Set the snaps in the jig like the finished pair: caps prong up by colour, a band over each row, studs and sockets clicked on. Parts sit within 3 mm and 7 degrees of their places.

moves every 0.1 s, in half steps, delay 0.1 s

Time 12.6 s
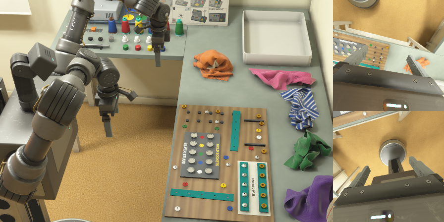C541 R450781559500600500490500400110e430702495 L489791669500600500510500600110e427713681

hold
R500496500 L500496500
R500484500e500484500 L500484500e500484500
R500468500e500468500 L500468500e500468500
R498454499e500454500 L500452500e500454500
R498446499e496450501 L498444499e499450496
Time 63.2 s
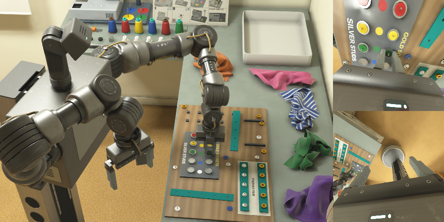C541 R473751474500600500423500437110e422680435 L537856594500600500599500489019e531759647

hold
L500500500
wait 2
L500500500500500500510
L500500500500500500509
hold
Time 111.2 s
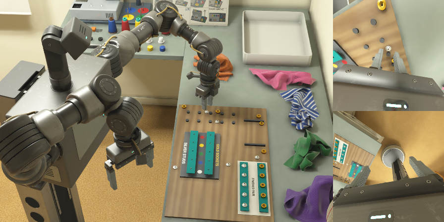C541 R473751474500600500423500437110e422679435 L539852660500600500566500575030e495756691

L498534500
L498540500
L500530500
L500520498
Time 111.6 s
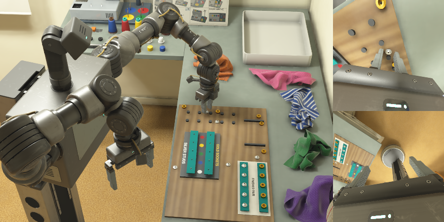C541 R474751474500600500423500437110e422679435 L539858660500600500566500575030e496757690

L500512500
hold
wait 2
L500500500500500500484
hold
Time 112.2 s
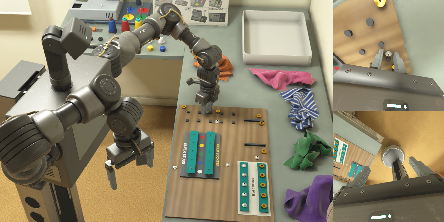C541 R474751474500600500423500437110e422679435 L539860660500600500566500575030e497758689

hold
hold
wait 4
L498482500
L498464498
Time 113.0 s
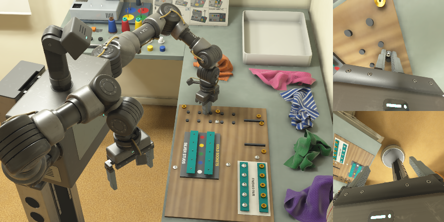C541 R473751474500600500423500437110e422679435 L539860660500600500566500575017e497758689

L496442486
L489434470
L480442443
Re500502500 L470460421e522484487
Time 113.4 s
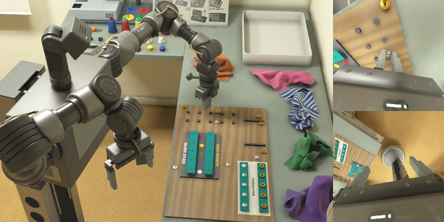C541 R473751474500600500423500437110e422679435 L538850657500600500566500575017e495756691

L467480405e539484473
L465492401
L463500401
L463502401
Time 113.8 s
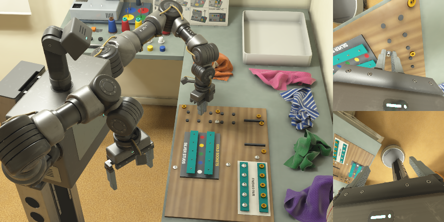C541 R473751474500600500423500437110e422680435 L532845640500600500566500575017e501753687

L466504413
L474506429
L481508449
L489508468e525500471
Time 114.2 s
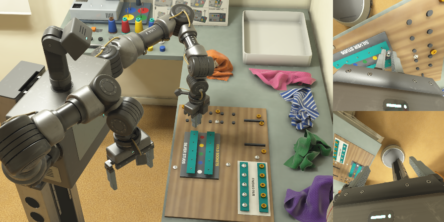C541 R474751474500600500423500437110e422680435 L525846623500600500566500575017e512753677

L494506486e512498484
L498502496e504496494
hold
hold
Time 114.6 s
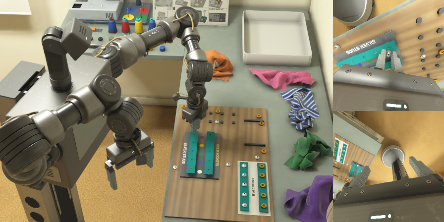C541 R474751474500600500423500437110e422680435 L524847619500600500566500575017e515753673

hold
L498516502
L496532506
L496534506
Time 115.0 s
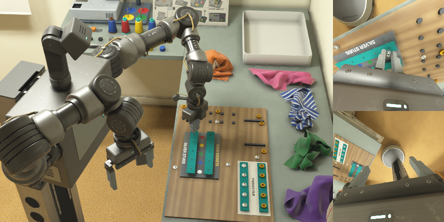C541 R473751474500600500423500437110e422680435 L523849619500600500566500575017e515753673

L498522502
L500512498
L500508498
L500506500
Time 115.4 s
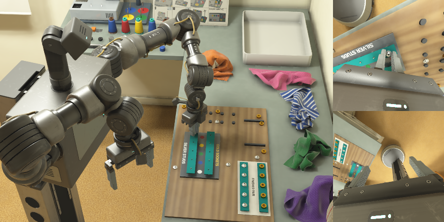C541 R474751474500600500423500437110e422680435 L523853619500600500566500575017e516756673

L500506500
hold
hold
hold
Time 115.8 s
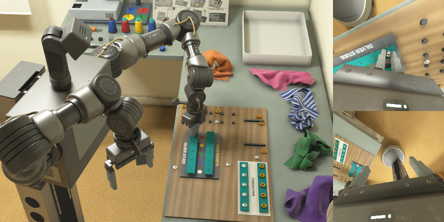C541 R473751474500600500423500437110e422680435 L523854619500600500566500575016e516757673

L500500500500500500510
hold
hold
hold
L500496500
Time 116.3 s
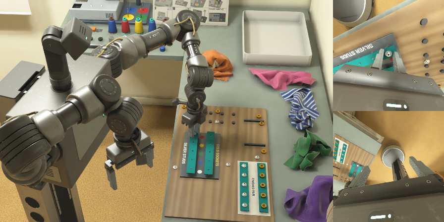C541 R473751474500600500423500437110e422680435 L523854619500600500566500575026e516757673

L500484502
L506472506500500500504
L523468523
L543474541
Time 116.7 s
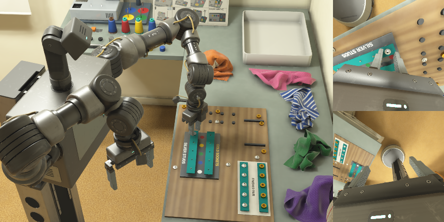C541 R474751474500600500423500437110e422680435 L524851620500600500566500575030e515755674

L558484558
L566494566
L572500568
L570504566e488494508
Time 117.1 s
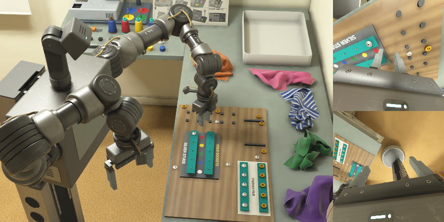C541 R473751474500600500423500437110e422680435 L536848632500600499566501575030e510754679

L560508558
L549512547
L531516531
L518518517
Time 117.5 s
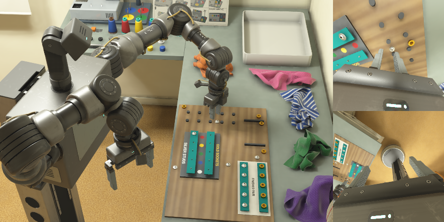C541 R473751474500600500423500437110e422680435 L547850642499600499566501575030e508753680

L508512506
hold
hold
hold
hold
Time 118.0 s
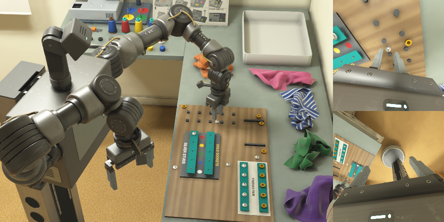C541 R473751474500600500423500437110e422680435 L549852644500600500566500575030e509754680

L498518500
L498536500
L498540500
L500530500
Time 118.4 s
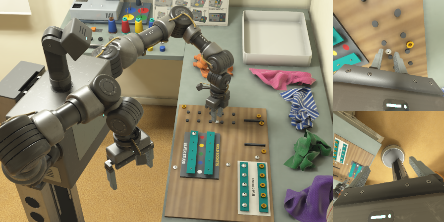C541 R473751474500600500423500437110e422680435 L548856644500600500566500575030e509755679

L502520500
L500512500
hold
hold
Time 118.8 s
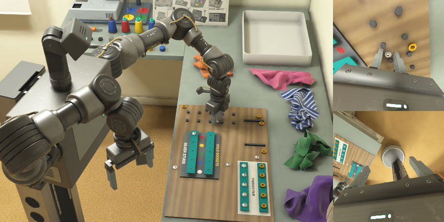C541 R473751474500600500423500437110e422680435 L549860644500600500566500575030e511757678

L500500498
L500500498500500500483
hold
hold
hold
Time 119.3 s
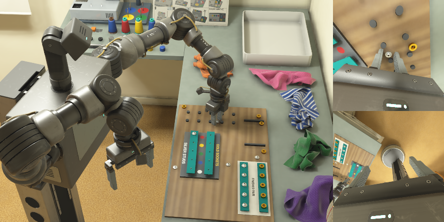C541 R474751474500600500423500437110e422680435 L549860644500600500566500575025e511758678

hold
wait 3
L500482500
L498464498
L492442490
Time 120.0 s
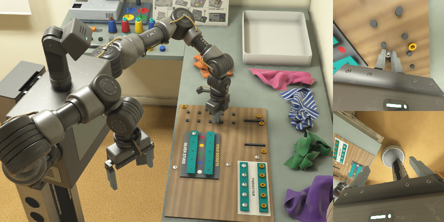C541 R474751474500600500423500437110e422680435 L549858644500600500566500575016e510757678

L481434475
L463440449e498476502
L448460428e512480486
L440480416e525488475
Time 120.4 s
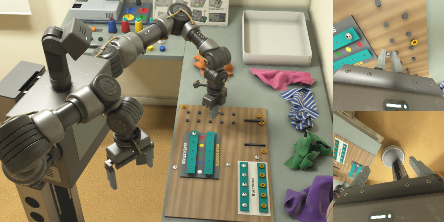C541 R473751474500600500423500437110e422680435 L544846637500600500566500575016e508753680

L436494412e533496467
L435500410e541498455
L434502412
L444504424
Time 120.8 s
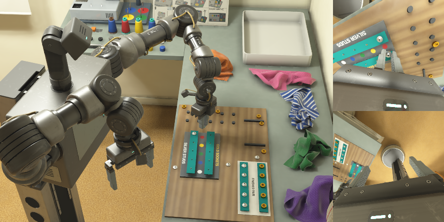C541 R474751474500600500423500437110e422680435 L531845620500600500566500575016e515751674

L454506437
L469508457
L479510473
L490508488
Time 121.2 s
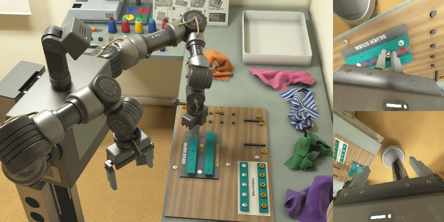C541 R474751474500600500423500437110e422679435 L523846608500600500566500575016e522753664

hold
hold
hold
L498516502
L496530504
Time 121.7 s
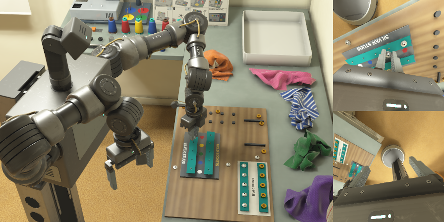C541 R473751474500600500423500437110e422679435 L522847607500600500566500575016e523753663

L496532504
L500520502
L500512500
L500508500
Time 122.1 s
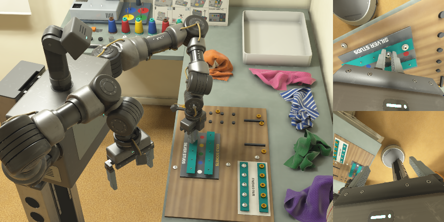C541 R474751474500600500423500437110e422679434 L521852608500600500566500575016e523757662

L500506500
L500506500
hold
hold
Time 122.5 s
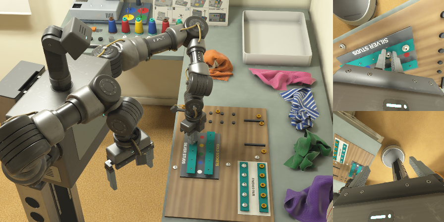C541 R473751474500600500423500437110e422679434 L521854608500600500566500575016e523758662

hold
L500500500500500500510
hold
hold
hold
